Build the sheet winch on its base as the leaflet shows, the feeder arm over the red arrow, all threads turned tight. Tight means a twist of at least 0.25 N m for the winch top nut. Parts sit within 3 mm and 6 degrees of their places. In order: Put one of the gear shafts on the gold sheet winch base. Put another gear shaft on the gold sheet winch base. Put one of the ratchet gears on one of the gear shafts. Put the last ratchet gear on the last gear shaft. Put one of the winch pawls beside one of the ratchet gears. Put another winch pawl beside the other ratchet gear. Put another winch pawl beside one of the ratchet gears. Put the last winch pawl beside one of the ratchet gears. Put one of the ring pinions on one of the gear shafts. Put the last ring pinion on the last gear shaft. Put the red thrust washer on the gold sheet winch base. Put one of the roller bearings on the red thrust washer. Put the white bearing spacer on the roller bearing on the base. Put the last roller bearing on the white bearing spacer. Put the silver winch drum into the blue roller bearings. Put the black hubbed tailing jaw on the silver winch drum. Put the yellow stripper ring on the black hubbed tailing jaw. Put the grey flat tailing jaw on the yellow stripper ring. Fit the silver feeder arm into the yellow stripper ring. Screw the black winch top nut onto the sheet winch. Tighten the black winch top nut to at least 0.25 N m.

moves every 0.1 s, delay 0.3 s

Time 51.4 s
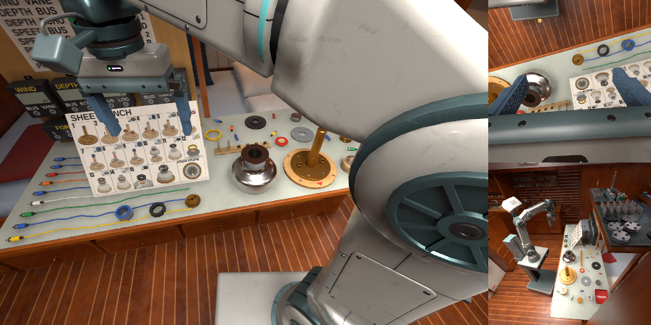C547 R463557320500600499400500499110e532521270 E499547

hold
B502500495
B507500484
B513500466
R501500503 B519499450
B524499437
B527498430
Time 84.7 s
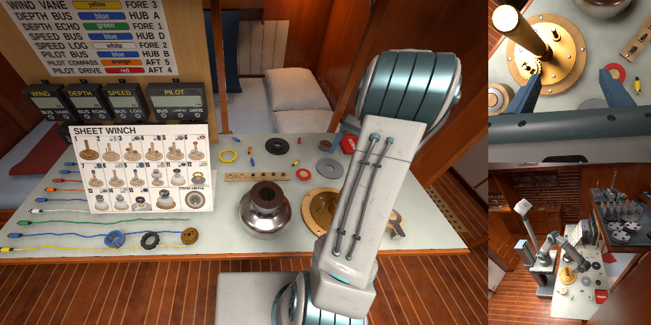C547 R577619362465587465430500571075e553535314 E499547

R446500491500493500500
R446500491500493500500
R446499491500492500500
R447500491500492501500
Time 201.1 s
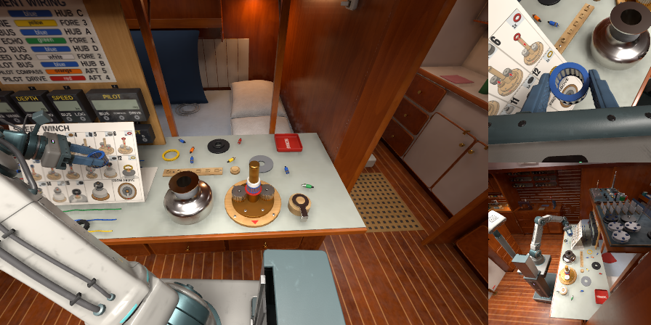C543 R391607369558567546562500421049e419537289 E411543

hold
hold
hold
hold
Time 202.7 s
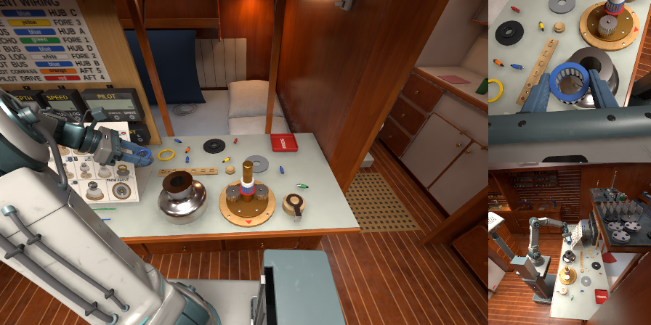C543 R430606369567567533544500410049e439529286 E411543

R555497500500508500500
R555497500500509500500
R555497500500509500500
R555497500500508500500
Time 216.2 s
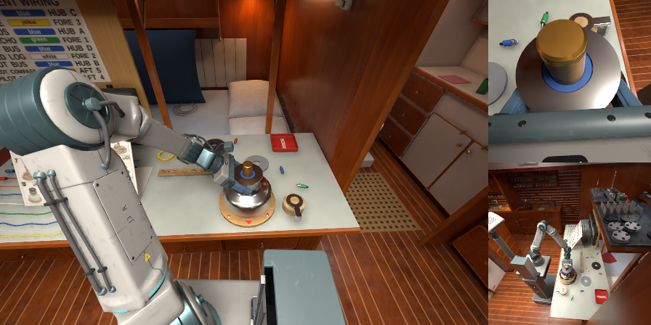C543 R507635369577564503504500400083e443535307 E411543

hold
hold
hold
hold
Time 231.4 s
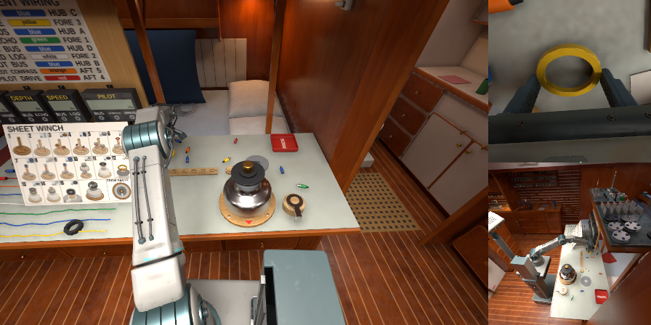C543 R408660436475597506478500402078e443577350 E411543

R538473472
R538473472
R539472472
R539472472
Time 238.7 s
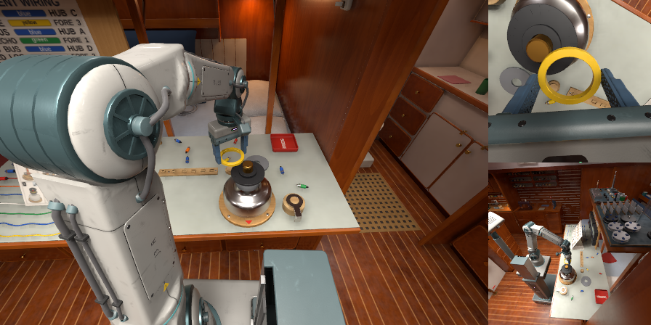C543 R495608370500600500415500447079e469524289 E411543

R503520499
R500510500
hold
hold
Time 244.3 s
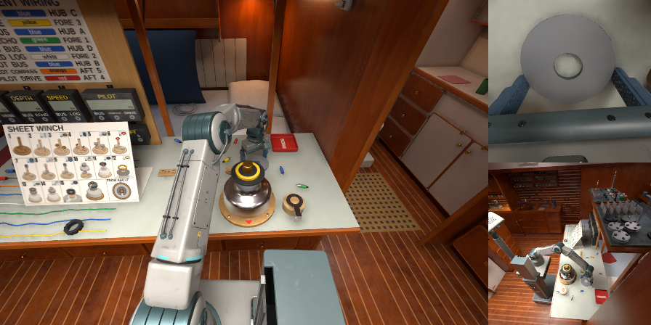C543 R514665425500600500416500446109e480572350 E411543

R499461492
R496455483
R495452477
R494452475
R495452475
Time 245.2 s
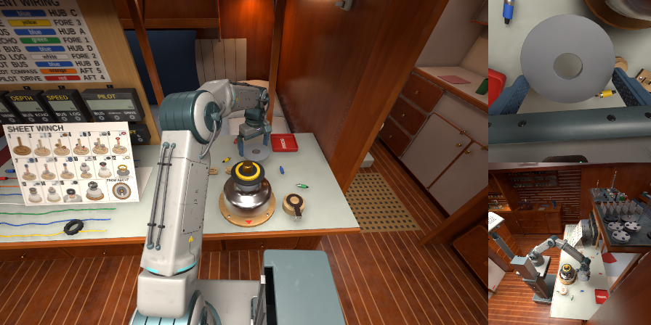C543 R511636414500600501416500446109e476552336 E411543

R493460466
R491469459
R490480454
R489490452
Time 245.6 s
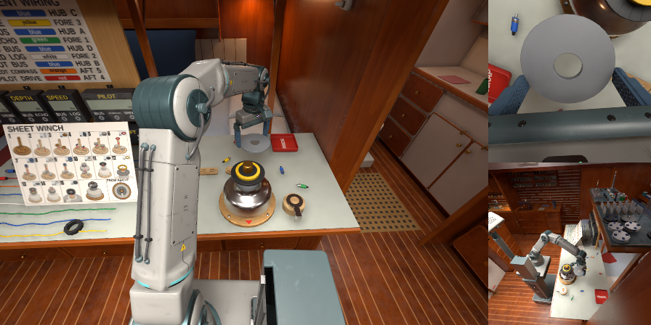C543 R509617403500600500416500446109e473540323 E411543

R490496452
R492503460
R495511474
R497513488
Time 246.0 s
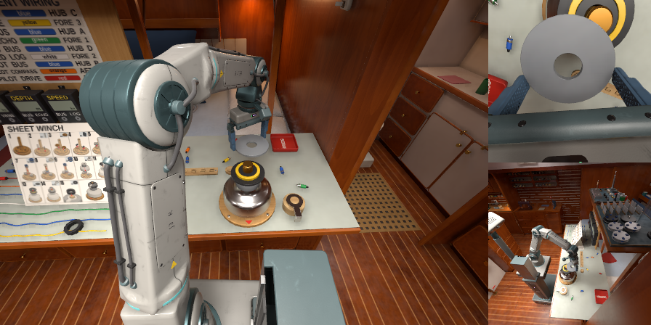C543 R505607385500600501415500447109e470530305 E411543

R498508496
hold
hold
hold
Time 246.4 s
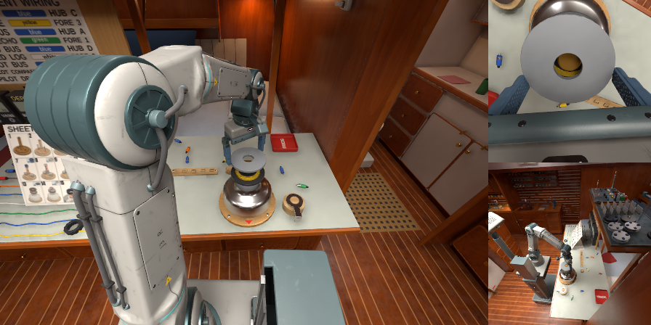C543 R503611373500600500415500447109e470526294 E411543

R500502500
R500505500
R500507500
R500509501
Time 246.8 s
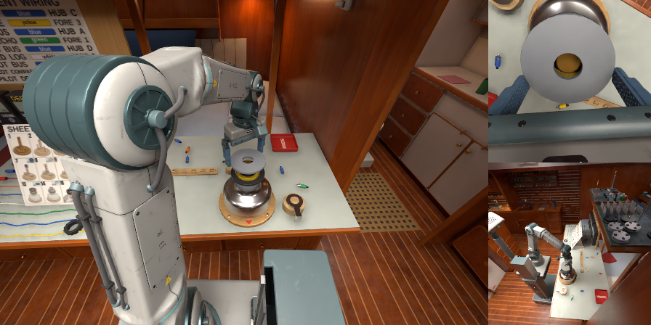C543 R502611372500600500415500447109e470526294 E411543

R500514500
R500517500
R500514500
R500509500
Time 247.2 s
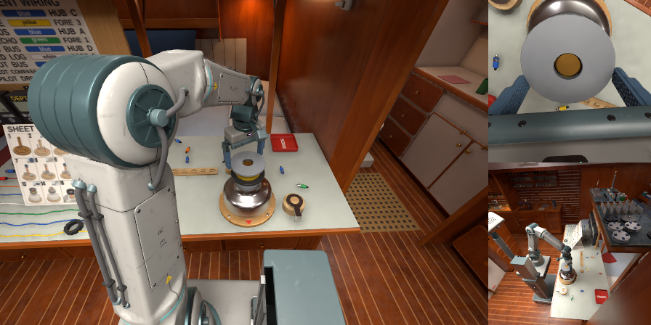C543 R502615373500600500415500447109e470526295 E411543

R500504499
hold
hold
R500501500500500500510
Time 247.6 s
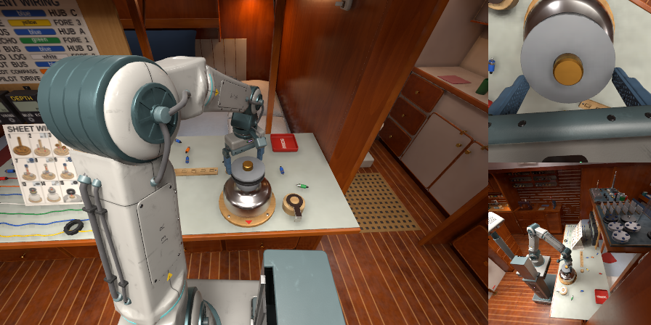C543 R502620373500600500415500447109e470527297 E411543

hold
hold
hold
R496498505
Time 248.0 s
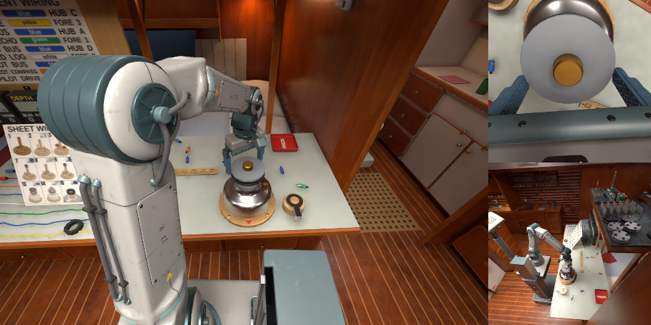C543 R502620373500600500415500447110e470527297 E411543

R494494510
R496482507
R504470498
R519470483
R533480471
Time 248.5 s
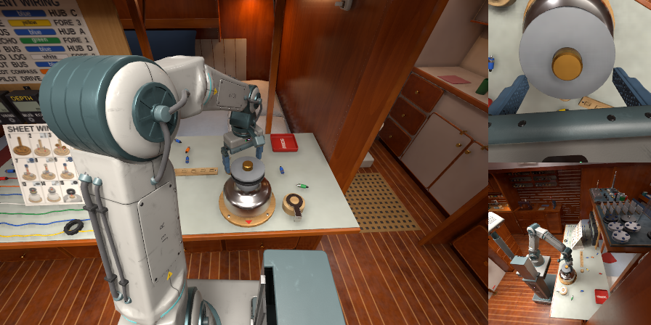C543 R501619375500600500415500447110e469527298 E411543

R541492467
R543500469
R543514478
R542527487
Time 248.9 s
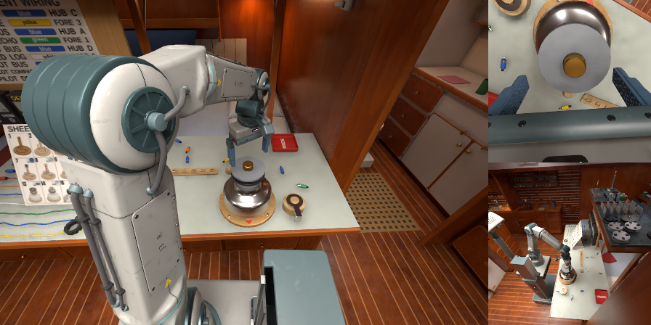C543 R508609369500600500416500447110e471525292 E411543

R538538498
R534543504
R532545507
R532544507
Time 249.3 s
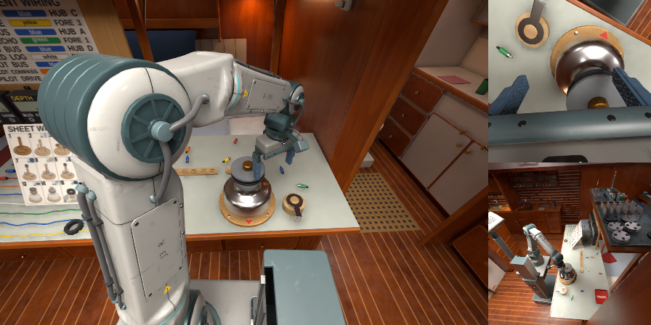C543 R526613359499600500415500447110e475526293 E411543

R530543507
R526541506
R517535504
R509528502
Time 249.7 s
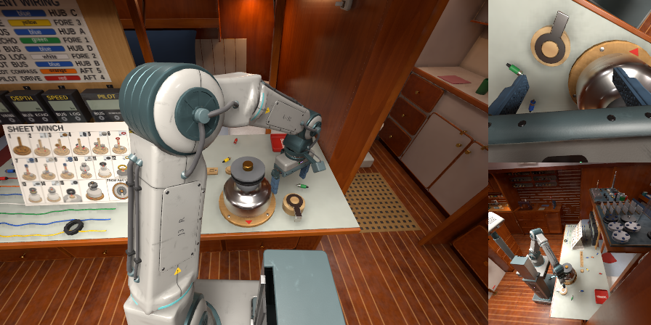C543 R540632361499600500416499446110e482532308 E411543

R503516501
hold
hold
hold
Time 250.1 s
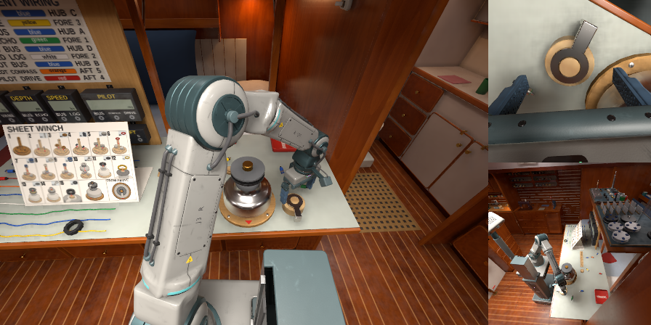C543 R548647363499600500416500447110e489539318 E411543

hold
R499503500500500500493
R499507500
R499509500
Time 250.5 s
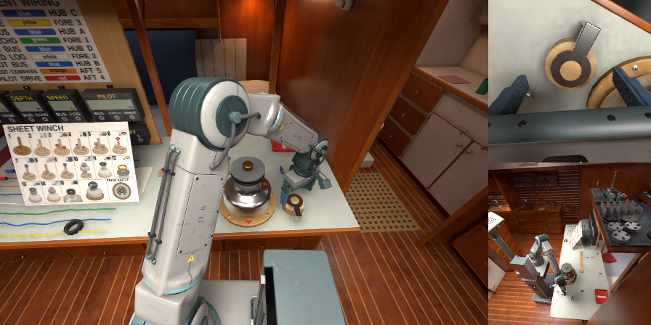C543 R548648363500600500416500446110e489540319 E411543

R499510500500500500493
R499512500
R499514500500499500493
R500510500
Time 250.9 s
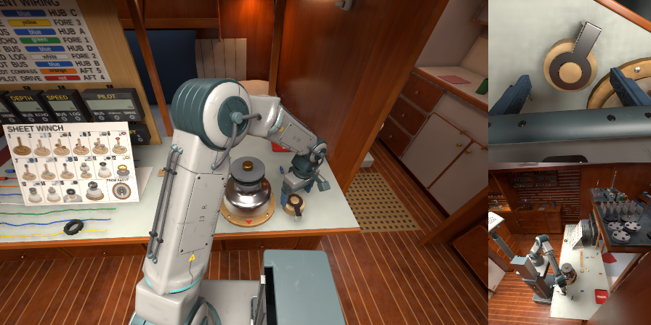C543 R548651363500600500416500446096e489541320 E411543

R500504500500500500493
hold
R500499500500500500493
hold
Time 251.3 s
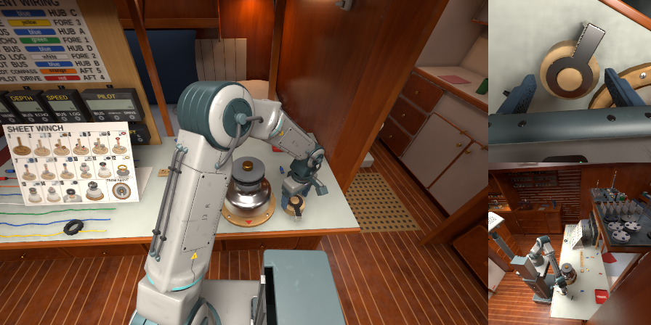C543 R548656363500600500416500446082e491542322 E411543

R500500500500500500460
R500500500500500500460
R500500500500500500490
R500500500500500500490
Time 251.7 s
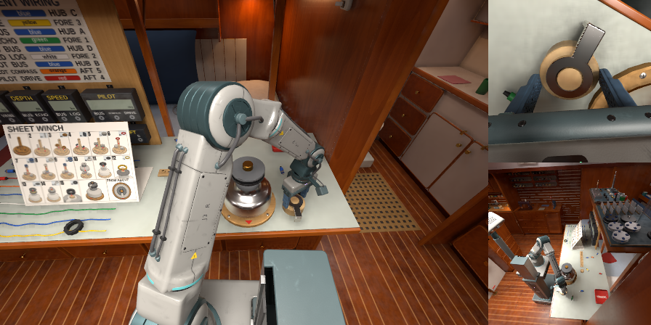C543 R548656363500600500416500446062e491542322 E411543

R500499500500500500490
R500494500
R500488500
R499479500
R498471500
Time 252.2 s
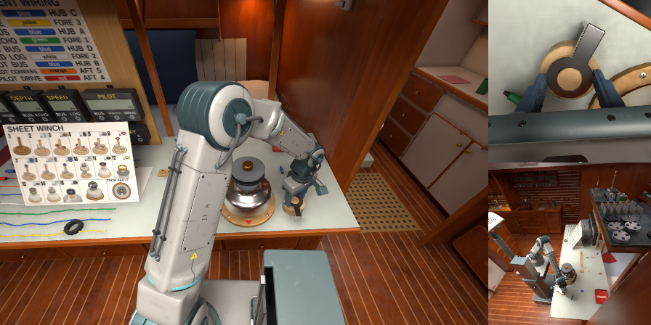C543 R548655363500600500416500446059e491542322 E411543

R491462501
R483456502
R478452502
R477451502
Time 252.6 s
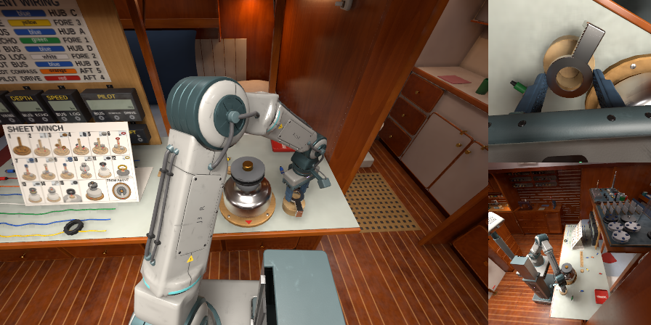C543 R547646363500600500416500446059e488539318 E411543

R477452503
R476453503
R475453503
R472456503
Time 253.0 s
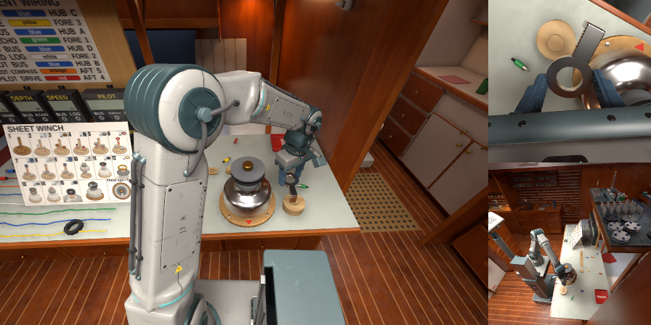C543 R538626364500600501416500446059e481532308 E411543

R463468505
R455483506
R452497506
R455507506
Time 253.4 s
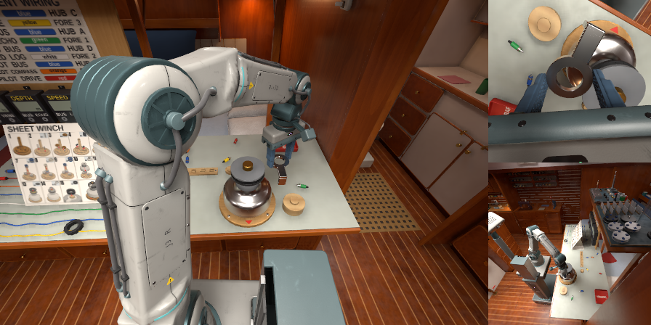C543 R527607366500600501416500446059e475527298 E411543

R468514505
R482518503
R493513501
R498504500500501500500
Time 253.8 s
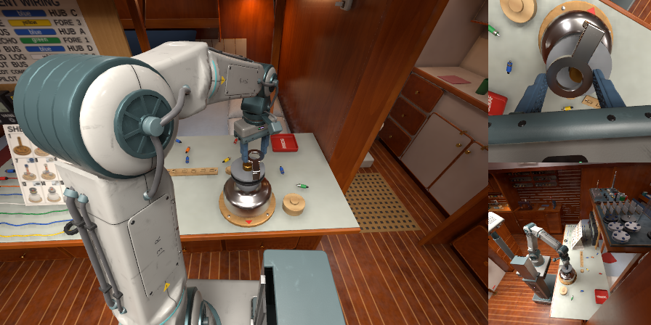C543 R508606368500600500416500446059e471525291 E411543

hold
hold
R500503500
R500506500
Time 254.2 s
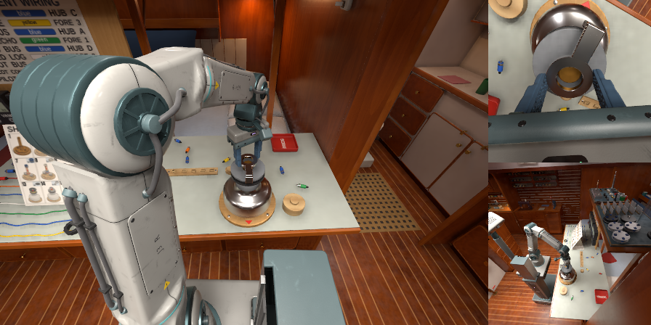C543 R505611369500600500415500447059e470525292 E411543

R500508500
R500508500
R500510500
R500511500
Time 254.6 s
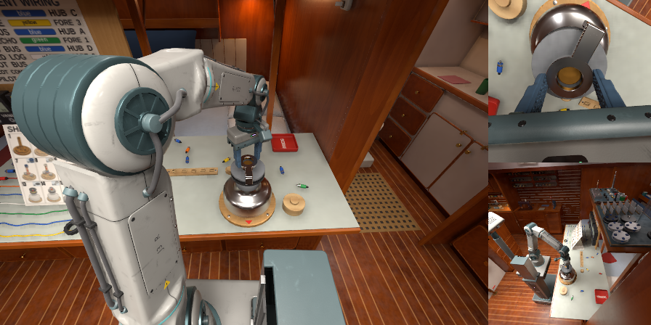C543 R505612369500600500415500447059e470525292 E411543

R500510500
R500507500
hold
R500501500
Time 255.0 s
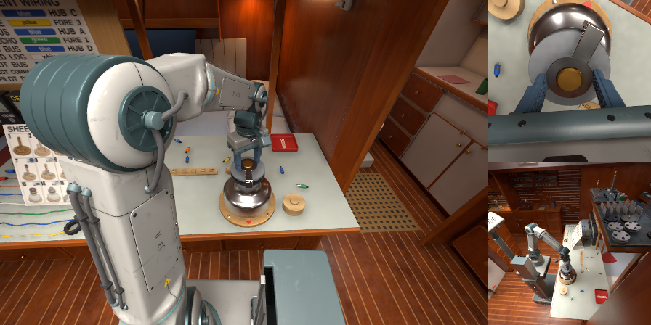C543 R505617369500600500415500447059e470526294 E411543

hold
hold
R500502500500500500516
hold
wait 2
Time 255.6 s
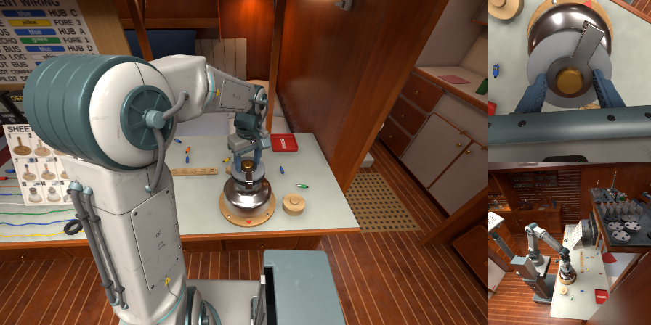C543 R505618369500600500415500447059e470526294 E411543

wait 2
R496484499
R489470498
R472472494
R455485491500499500500
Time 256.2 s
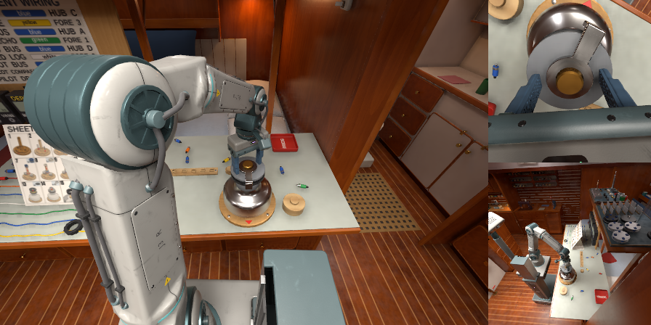C543 R505618369500600500415500447075e470526294 E411543

R446496490
R444501490500499500500
R445506490499499501500
R445509490499498501500
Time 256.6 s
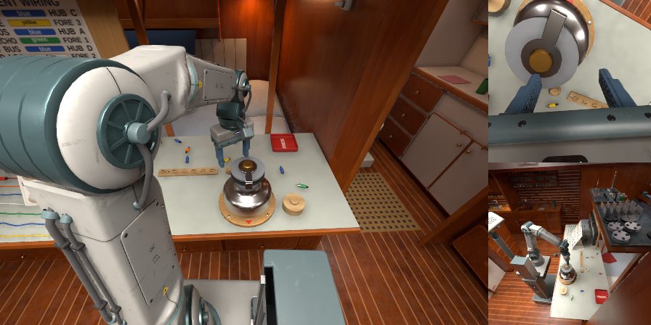C543 R491608366500600500416501446075e469524286 E411543

R445513490
R446515489500499500500
R446517490
R447519490500499501500
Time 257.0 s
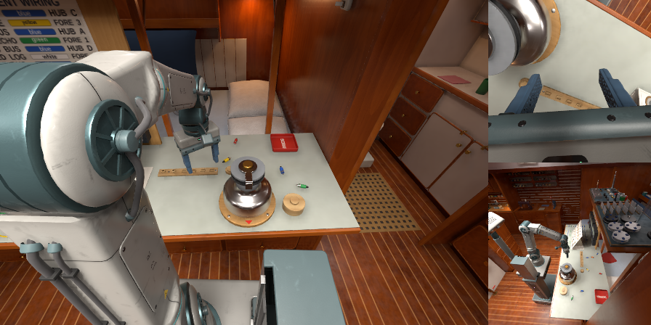C543 R468611362500600500417500445075e468523279 E411543

R447519491
R447518490500499501500
R447518490500498500500
R447519490
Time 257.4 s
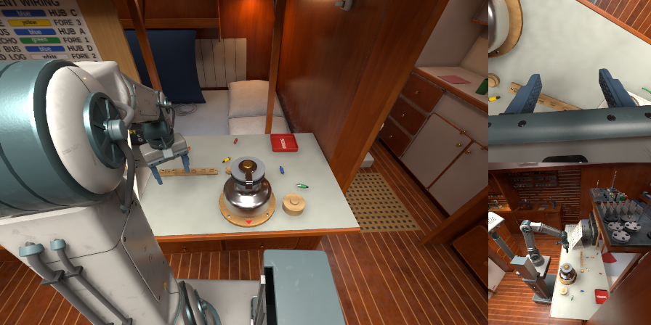C543 R446619358500600500417500444075e465523279 E411543

R447519491500499501500
R447519490500499501500
R447518490e479507517
R446518490500499501500
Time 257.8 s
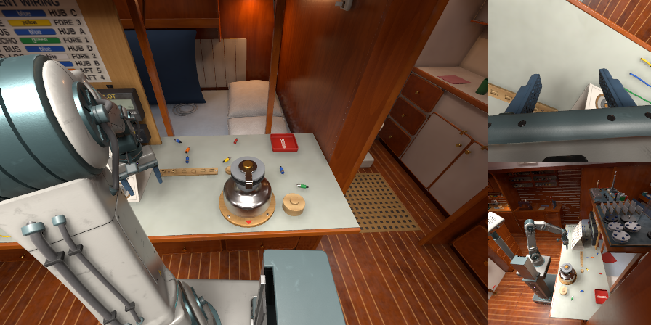C543 R423626354501600500418501442075e458524284 E411543

R447518491500499501500
R447519490
R447518490500498500500
R447518490
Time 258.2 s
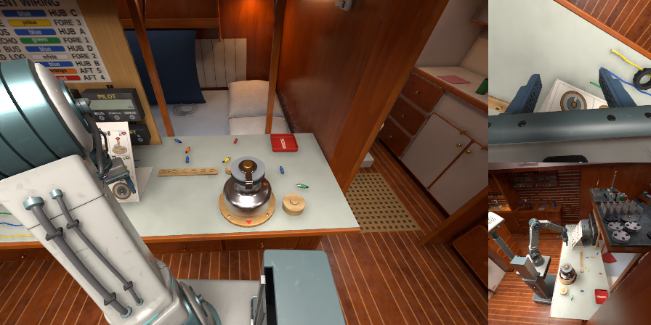C543 R401634350500600500419500441075e449527291 E411543

R447518491500499501500
R447519490500499501500
R449518490
R454519491
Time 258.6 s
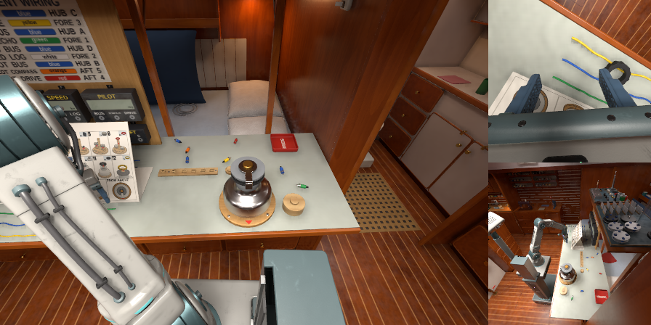C543 R379642346501600500420500440075e435533297 E411543

R469521494500499501500
R483522497
R494514500
hold
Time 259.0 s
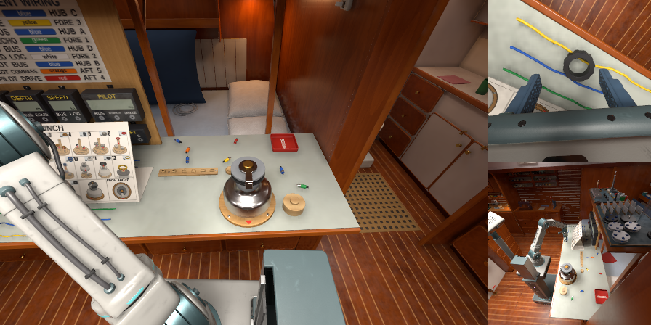C543 R359650342501600500421500439075e421541300 E411543

hold
hold
R501509500
R502518500
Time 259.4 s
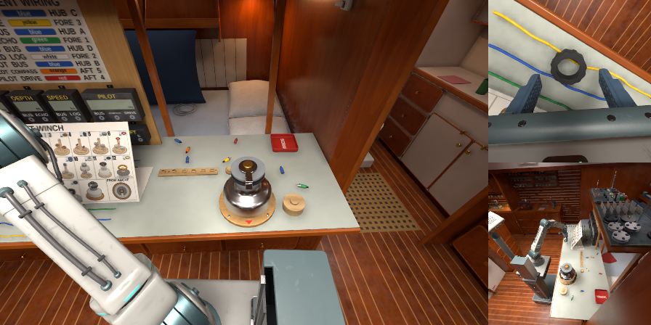C543 R356655342500600500421500438075e416545302 E411543

R502521500
R500517500
R500510500
hold
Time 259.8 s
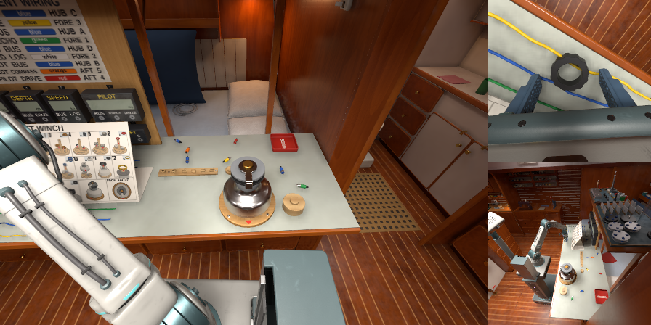C543 R356660342500600500421500438075e415546303 E411543

hold
hold
R500500500500500500460
R500500500500500500460
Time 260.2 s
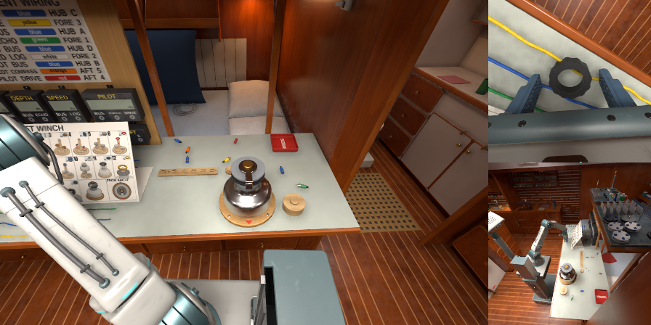C543 R356664342500600500421500438075e414548304 E411543

R500500500500500500460
R500500500500500500490
R501497500500500500490
R505484501500500500490
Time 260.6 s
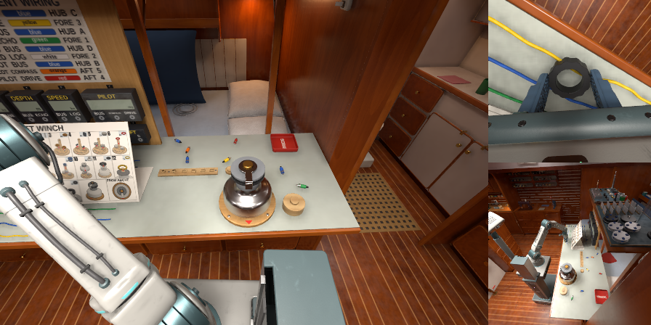C543 R356664342500600500421500438053e414548304 E411543

R513471502
R529468505
R544473508500501500500
R552478509
R553478509500501499500
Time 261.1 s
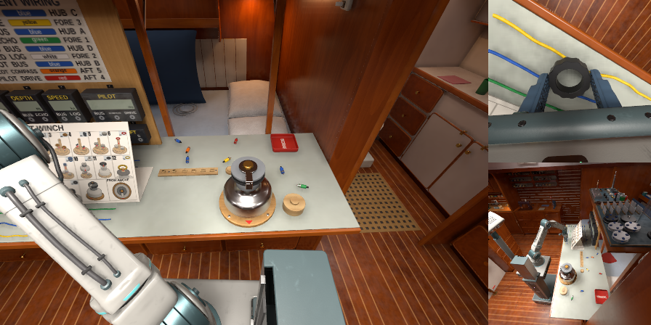C543 R358659342500600500421500438053e418545302 E411543

R552478510500501499500
R552478510500501499500
R552478510500501499500
R552478509500501499500
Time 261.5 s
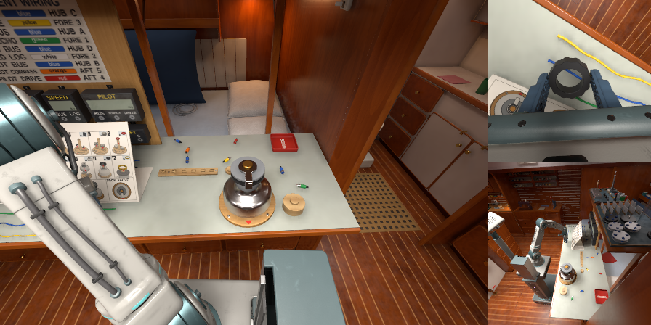C543 R378647345499600500421499439053e432535299 E411543

R552478510
R552478510500501500500
R552478510500502500500
R552479509
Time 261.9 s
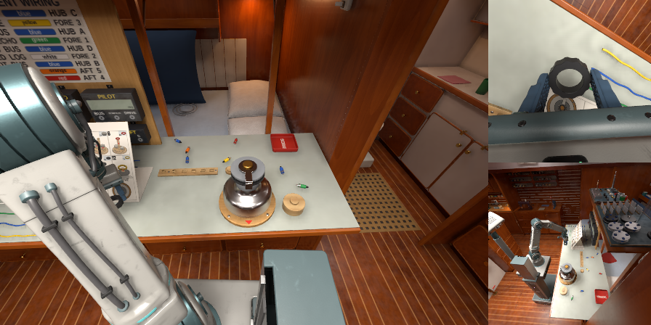C543 R400638350500600500420500441053e446528293 E411543

R552479509500501499500
R552478510500501499500
R551478510
R551478510500501499500
